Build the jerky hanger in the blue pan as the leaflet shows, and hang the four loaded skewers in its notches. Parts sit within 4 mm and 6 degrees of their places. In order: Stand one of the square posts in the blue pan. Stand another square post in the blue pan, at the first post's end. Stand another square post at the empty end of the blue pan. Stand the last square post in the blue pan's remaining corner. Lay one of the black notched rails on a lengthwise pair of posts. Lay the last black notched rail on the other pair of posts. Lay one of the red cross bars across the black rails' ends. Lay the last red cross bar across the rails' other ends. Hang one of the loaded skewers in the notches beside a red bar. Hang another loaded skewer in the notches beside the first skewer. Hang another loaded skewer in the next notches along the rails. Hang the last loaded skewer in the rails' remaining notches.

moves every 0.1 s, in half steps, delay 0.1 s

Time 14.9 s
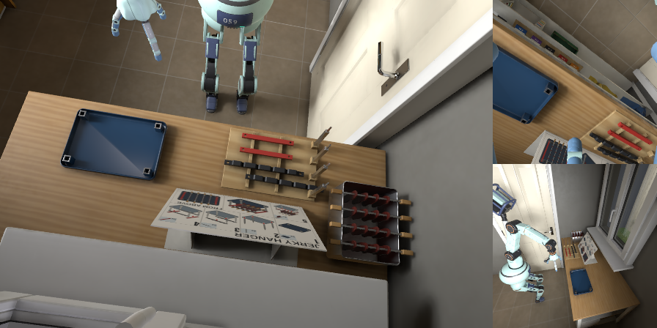C572 R453683398499600499600501499142t500418647i571541647m429541647e503593464

hold
R500494500
R500480500e500480500
R499462498e498460501
R499450496e498448501
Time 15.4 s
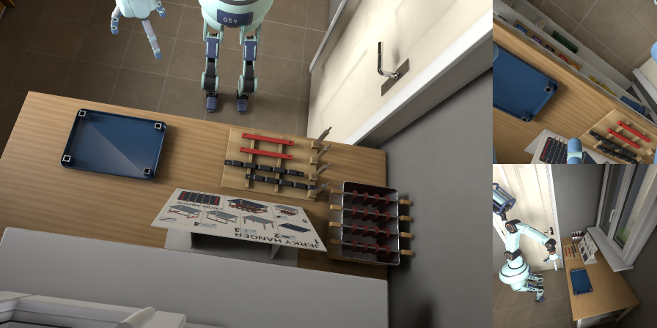C572 R453680399499600499600501499142t500418647i571541647m429541647e503591464

R501446496500500500500e501448502
R499450498e499448502
R500456500e498448499
R500464500e495448497
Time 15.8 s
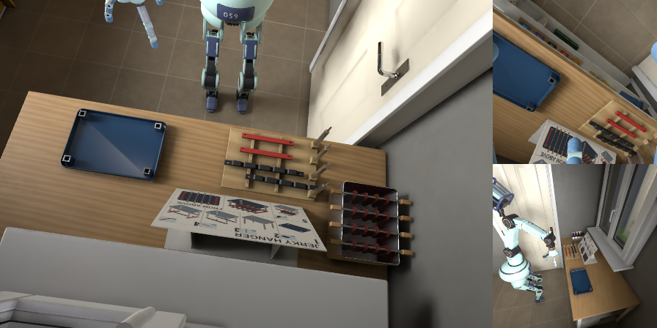C572 R453669398499600499600501499142t500418647i571541647m429541647e503580464

R501476502e495450495
R501494504e495472495
hold
hold
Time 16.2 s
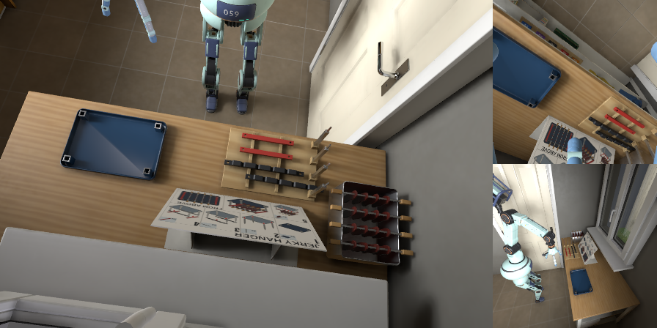C572 R453665398499600499600501499142t500418647i571541647m429541647e502570463

R499494504
R500496500500500500500
hold
B506501498
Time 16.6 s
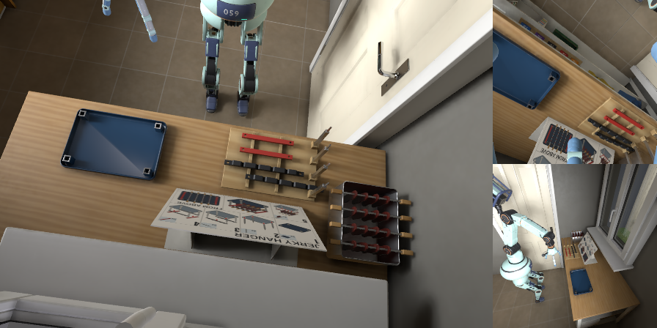C572 R453665399499600499600501499142t500418647i571541647m429541647e502571463

B517502496
B529504493
B539506490
B549507488
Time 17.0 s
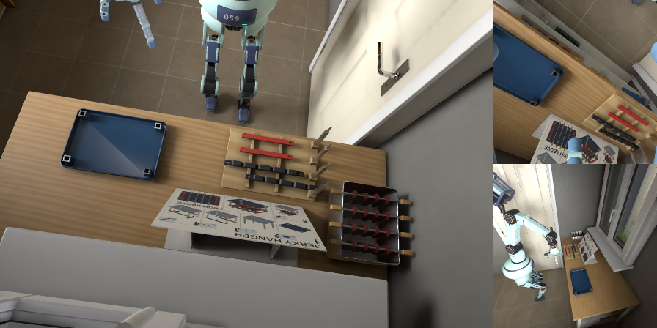C572 R452665391499600499600501498142t500418647i571541647m429541647e502571457

B556508486
B561508485
B564509484
B565509484
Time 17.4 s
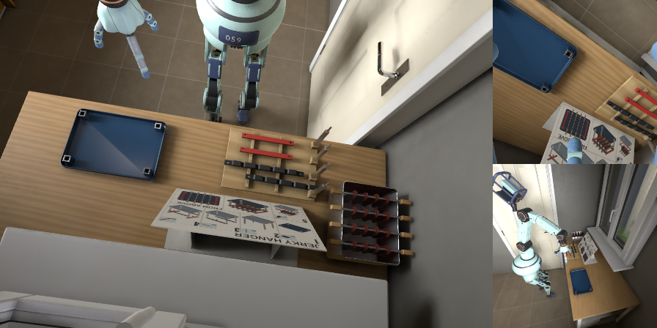C572 R451665369499600499600501493142t500418647i571541647m429541647e504571434

B563508484
B559508485
B553507486
B546506488
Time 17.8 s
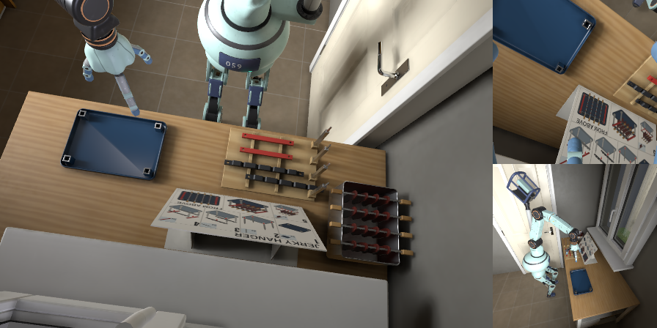C572 R449665345499600500599501489142t500418647i571541647m429541647e504571407

B537505491
B526504494
B514502496
hold
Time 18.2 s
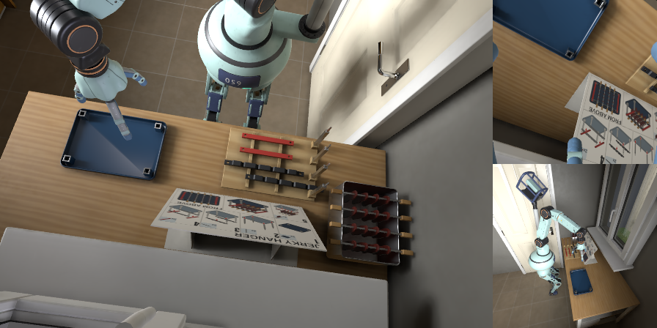C572 R447665332499600500599501486142t500418647i571541647m429541647e504571391

hold
hold
hold
hold
